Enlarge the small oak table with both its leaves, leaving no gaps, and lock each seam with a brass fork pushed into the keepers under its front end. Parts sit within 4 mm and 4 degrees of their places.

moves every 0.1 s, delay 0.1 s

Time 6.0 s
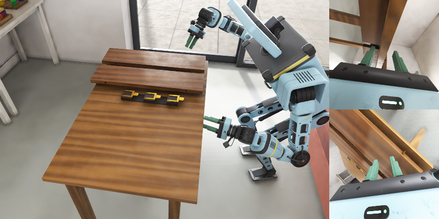C543 R537709618453582466566558548033e608704686 L548739484409500541500400500050e669772456

L481501508
L487500506
L494500503
hold
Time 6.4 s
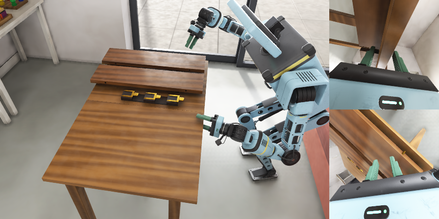C543 R537709618453582466566558548033e608704686 L541739487409500542500400500050e659774460

L500500500
hold
L500500500500500500460
L500500500500500500460
L500500500500500500460
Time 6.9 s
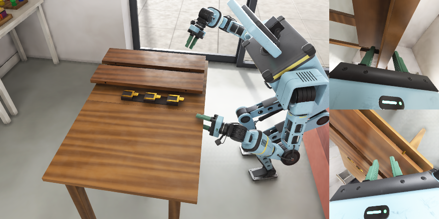C543 R537709618453582466566558548033e608704686 L541739488409500541500400500046e659774461

L500500500500500500468
hold
hold
L500500499
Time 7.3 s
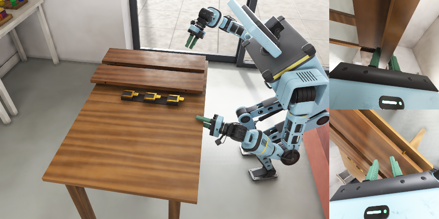C543 R537709618453582466566558548033e608704686 L541739488409501541499400500022e659774461

L499500496
L499500491
L496500478
L494500464e501487468
L492500452500499501500e501483461
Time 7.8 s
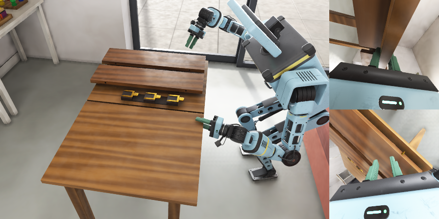C543 R537709619453582466566558548033e608704686 L540739484409501542499400500022e659773458

L491499448e501482463
L491499447
L491499447
L491499447
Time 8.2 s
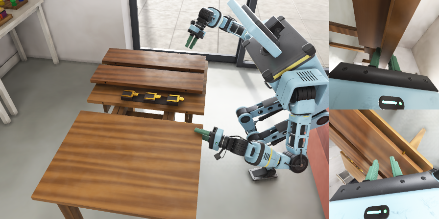C543 R537709618453582466566558548033e608703686 L537739464410501543499400500022e659766443

L491498446500497501500
L491498447
L491498447
L491498446
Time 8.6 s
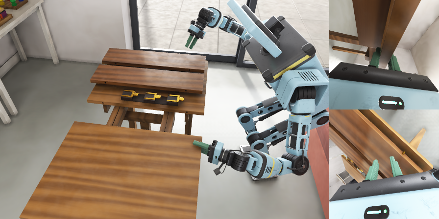C543 R537709618453582466566558548033e608703686 L534740445410501544499400500022e656761436

L491497446
L491497446500496501500e482491492
L491497447e480489492
L491496447e479486489
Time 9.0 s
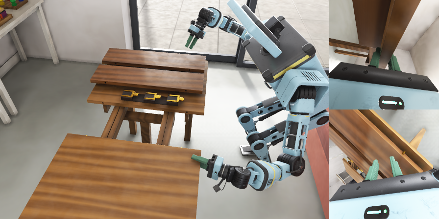C543 R537709618453582466566558548033e608703686 L530740425410501544499400500022e648757432

L492496446
L492496445
L492496446
L493496450500496501500
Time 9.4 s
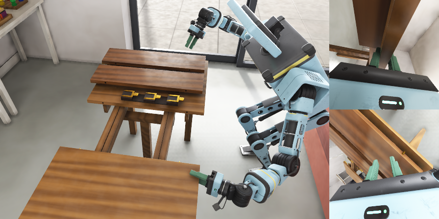C543 R537709618453582466566558548033e608703686 L527740405410501544499400500022e639750427

L494496456
L497496469
L499495481
L500495490
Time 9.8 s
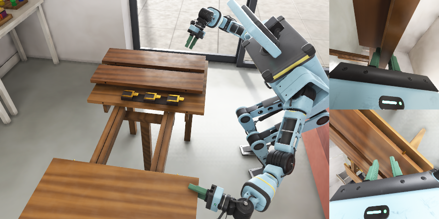C543 R537710618453582466566558548033e608703686 L524740391410501544499400500022e628739422

hold
hold
L501495494500497501511
hold
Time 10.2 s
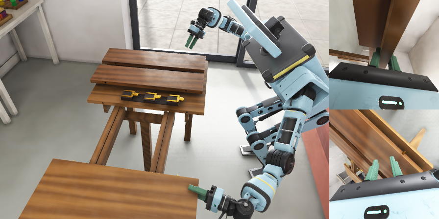C543 R537709618453582466566558548033e608703686 L524740391410501544499400500022e627738422

hold
hold
L500501500
L502501499
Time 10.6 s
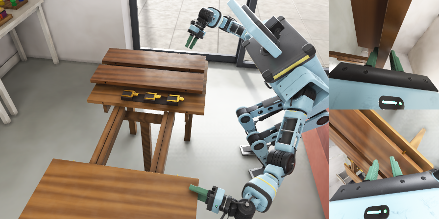C543 R537709618453582466566558548033e608703686 L525739389409500541500400500033e628738422

L507500497
L516500493
L525499491
L527494496499500498500
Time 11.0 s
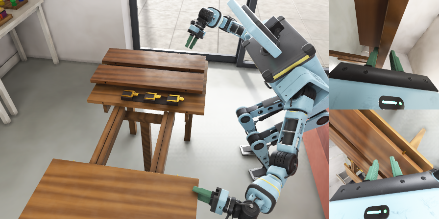C543 R537709618453582466566558548033e608703686 L530739387409500541500400500033e631739421

L525488505498500495500e531508496
L518479518496501493500
L511476531495501490500
L508472538495500488500
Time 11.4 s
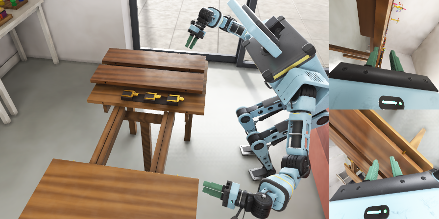C543 R537709618453582466566558548033e608703686 L539733391409510541491401505033e644741419

L508469542495500487500
L508470544494501486500e521472483
L508473544494501486500
L509480546494501485500
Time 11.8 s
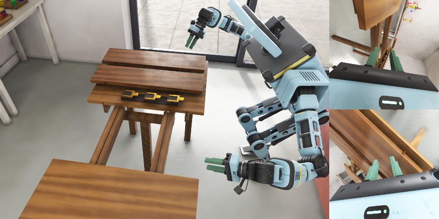C543 R537709618453582466566558548033e608703686 L543720409413532538471405513033e657732412

L510486550494501484500
L511491551493500483500
L511494550493500483500e498443487
L510495541494500486500
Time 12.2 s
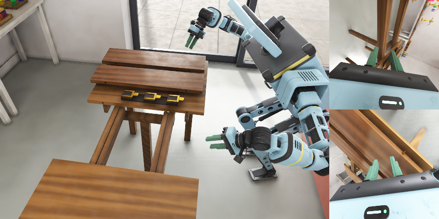C543 R537709618453582466566558548033e608703686 L547714430424556533449417523033e660714405

L508497528496500490500
L506497521497500492500
L505497521498500492500e495440508
L505497525497500492500e489458509
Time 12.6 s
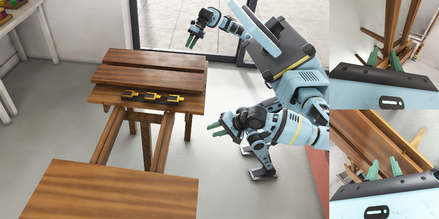C543 R537709618453582466566558548033e608704686 L551712443434570529437428529033e661681404

R500500500 L507496532496500489500
L508496535495500488500
L506497526496500492500
L503498513499500496500
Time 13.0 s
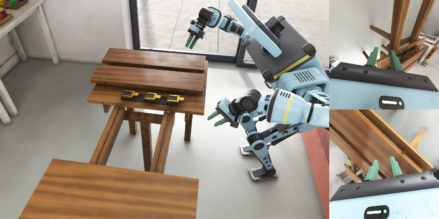C543 R537709618453582466566558548033e609703686 L554710457446581523426441533033e654659410

hold
L500500500
hold
hold
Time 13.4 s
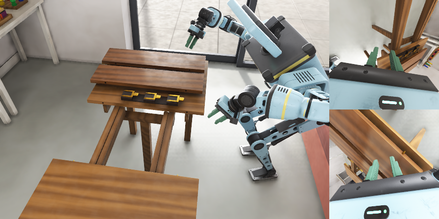C543 R537709618453582466566558548033e609703686 L554710459448582523425443533033e652656412

hold
B501498499
B502494499
B503491498
B504488497
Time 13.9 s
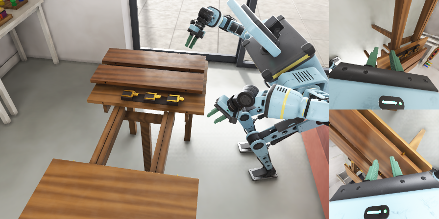C543 R537709620453582466566558548033e608703687 L553710460448582524425443533033e651656413

B505484496
B505481496
B506479496
B507476495
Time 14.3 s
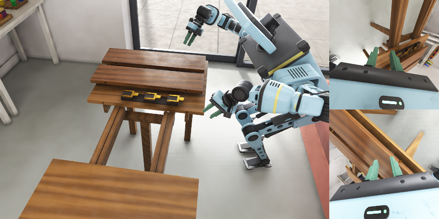C543 R535709629453582467566558547033e607703694 L549710469448582524425443534033e647656420

L500500500 B508473494
B509471493
B509469493
B510467493
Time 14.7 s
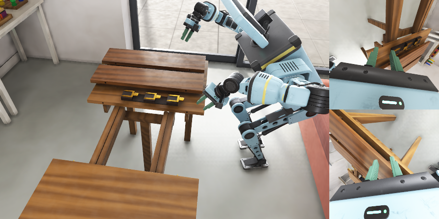C543 R531709643452582468567558546033e605703707 L543710483448582525426443535033e640656432

B510465492
B510464492
B511463492
B511462491
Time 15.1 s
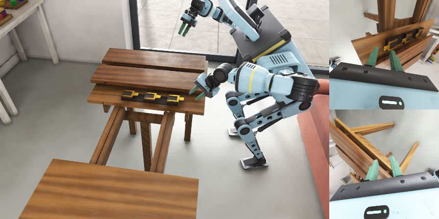C543 R528709662451582469568558545033e603703723 L535710502449582526427443537033e631656448

B511461491
B511462492
B512462492
B511462491
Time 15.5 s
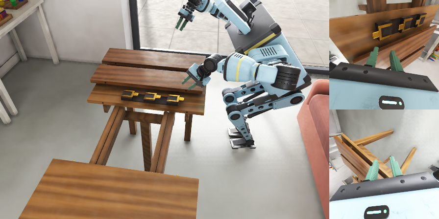C543 R524709683451582470570558543033e601703742 L527710522450582528428443539033e622656466

B511463491
B510464492
B510466493
B510468493
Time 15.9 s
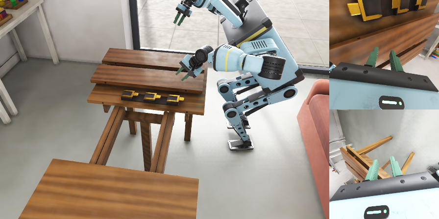C543 R521709703450582471571558541033e599703760 L520710542450582529429443541033e613656483

B509469493
B508471493
B508474494
B507477495
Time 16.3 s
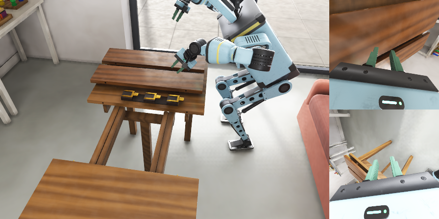C543 R519709719449582472572558539033e598703775 L515710558451582530430443542033e606656498

B506480496
B505482496
B504485497
B504489497
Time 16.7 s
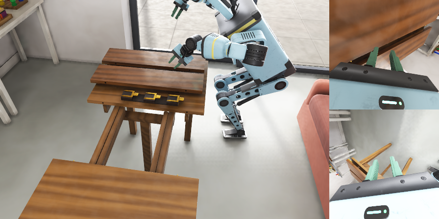C543 R518709729449582473572558538033e598703785 L511710569451582531430443543033e602656508

B503492498
B501495499
hold
B501499502
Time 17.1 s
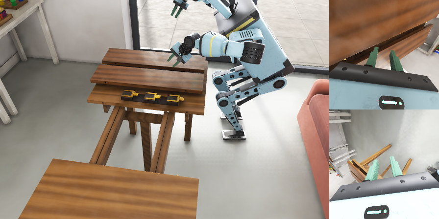C543 R517709733449582473572558538033e598703789 L510710573452582531431443544033e600656512

B502497505
B503494508
B504491511
B505489514
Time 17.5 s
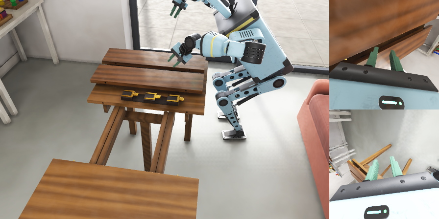C543 R515709732449582472572558539033e595703790 L511710572451582530430443542033e601656513

B506487517
B507485519
B508483522
B509482525
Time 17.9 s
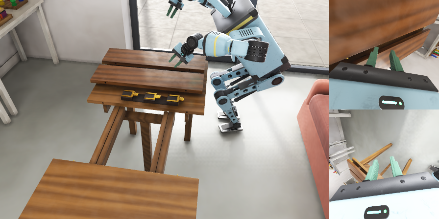C543 R508709731451582470569558543033e585703793 L512710571449582527428442538033e605656516

B510480528
B511478530
B512475533
B512474535
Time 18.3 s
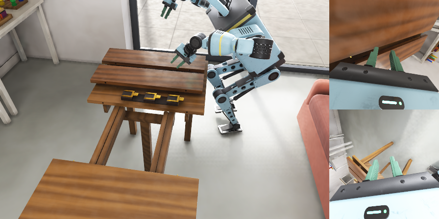C543 R496709728454582466565558549033e569703796 L515710568447582523425442532033e612656522

B513473537
B514471539
B515469541
B516468544
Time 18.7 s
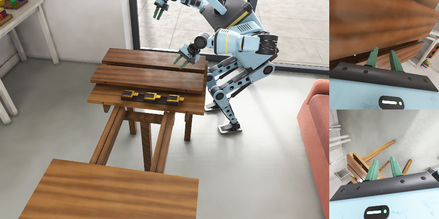C543 R482709722458582460559558557033e547703798 L519710566445582517421442523033e621656531

B517467545
B517466546
B518465548
B518464549
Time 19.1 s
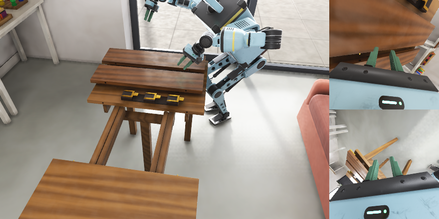C543 R466709713464582455550558564033e520703798 L525710564443582509419442511033e630656543

B519463550
B519463551
B519462552
B519462552
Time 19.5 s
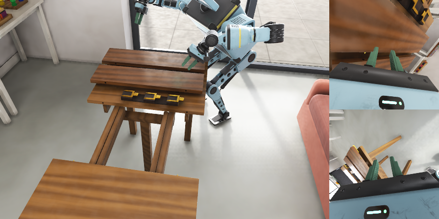C543 R449709700472582450540558571033e490703792 L531710562442582500418442499033e638656558

B520461553
B520461552
B520461552
B520461553
